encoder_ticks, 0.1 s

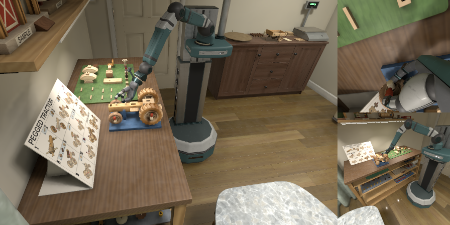R joints 55 61 85 -15 -171, 469 -616 926, 49 -87 -8, 7 13 -99, 5, tips 16 40 124, 21 86 125, 6 35 76. Torso joints 716. Base. Camera 1473 -533 1560, -79 17 -59, 18 98 4
2672,2741,3018,1878,104,5,16,40,124,21,86,125,6,35,76,716,0,0,2048

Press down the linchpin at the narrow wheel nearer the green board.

2672,2742,3016,1877,104,0,17,53,119,21,70,125,5,34,75,716,0,0,2048
